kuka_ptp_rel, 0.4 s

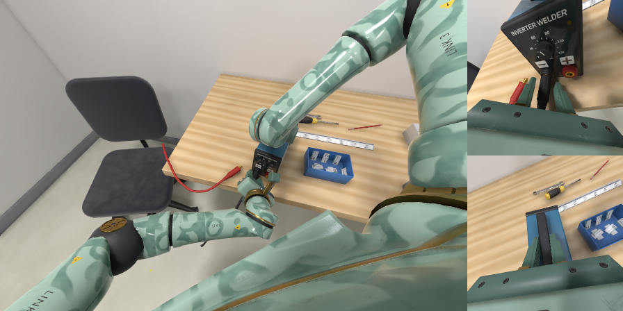R joints -58 139 33 132 84 -106 5, 422 -352 1007, 43 -60 -68, -81 -58 0, 20. L joints 54 -16 -109 81 17 -88 -103, 363 -234 883, 74 -43 -51, -67 -49 -56, 36. Torso joints 377. Camera 121 -34 1406, 55 -27 -79, -44 -90 0

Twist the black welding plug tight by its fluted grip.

R: GRIP(0.0)
L: PTP_REL {A1 1.84, A2 4.97, A3 4.20, A4 4.52, A5 3.49, A6 12.24, A7 1.79}
